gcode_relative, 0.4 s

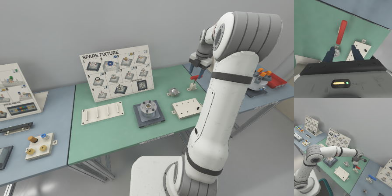R 604 -151 1011, 0 0 -100, -77 -64 0, 55. Camera 1 150 1489, 65 0 -76, 0 -100 0

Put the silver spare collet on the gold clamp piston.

G91 G1 X-13.3 Y19.6 Z-11.8 A0.3 B0.3 C16.8 S84.9
